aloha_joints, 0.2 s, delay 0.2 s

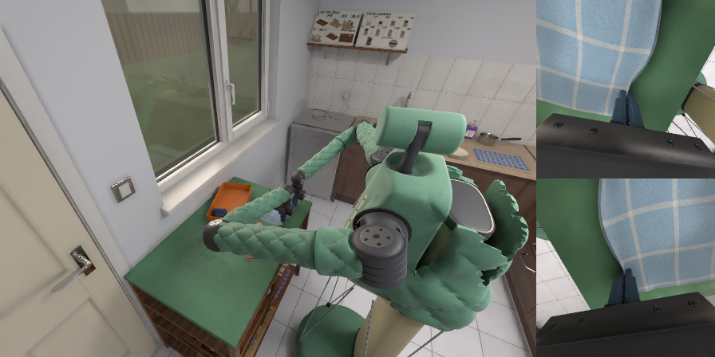R joints 72 75 -107 129 61 -66 -26, 496 -383 813, 3 0 -100, 100 -5 3, 2. L joints 72 5 -105 105 67 -80 12, 509 -229 813, 3 0 -100, -100 5 -3, 2. Torso joints 753. Base. Camera 178 721 1824, 34 -74 -58, -90 -43 2
[1.265, 0.092, -1.831, 1.836, 1.161, -1.394, 0.202, 0.02, 1.253, 1.309, -1.872, 2.249, 1.064, -1.153, -0.459, 0.02, 0.753, 0.000, 0.000, 0.000]

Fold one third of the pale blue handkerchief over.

[1.278, 0.102, -1.786, 1.851, 1.236, -1.417, 0.182, 0.03, 1.280, 1.323, -1.841, 2.269, 1.162, -1.219, -0.492, 0.03, 0.752, 0.000, 0.000, 0.001]
